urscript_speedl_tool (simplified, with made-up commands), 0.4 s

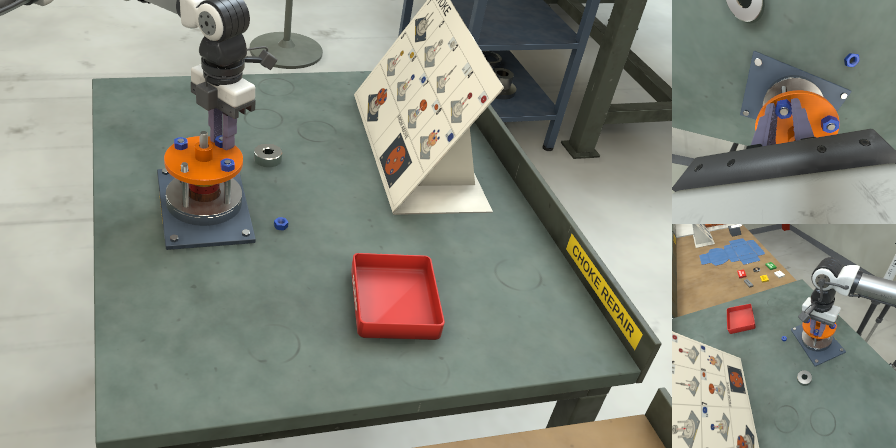R -122 776 1181, 0 100 0, 74 0 -68, 21. Base. Camera 896, 6 62 78, 100 -10 0

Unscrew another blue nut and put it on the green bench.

speedl(in_tool([0.000, 0.000, 0.001, 0.01, -0.01, -2.21]), a=5)
rq_move(254)
set_base([0.000, 0.000, 0.000])
